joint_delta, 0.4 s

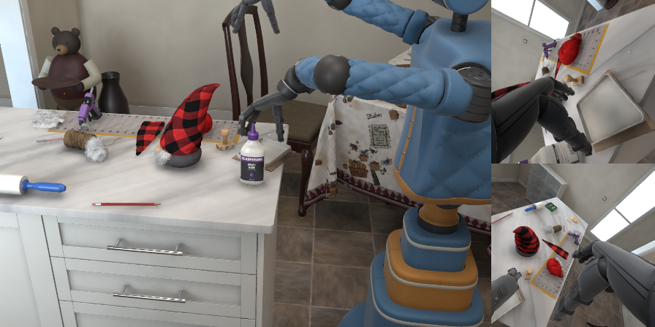R joints 110 20 -70 80 68 -98 55, 591 -91 1271, 0 0 -100, 100 0 0, 96, tips 17 -13 122, 29 106 124, 6 107 125, -18 107 121. L joints 105 11 -110 96 56 -79 66, 552 43 999, 9 42 -90, -95 31 5, 96, tips 17 11 122, 29 -103 124, 6 -103 124, -18 -103 121. Torso joints 386. Camera 414 1531 1715, 11 -87 -48, -99 -13 1

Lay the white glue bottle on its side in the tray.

L513404459422517369481498t500499500i500501501m500500501r500500500
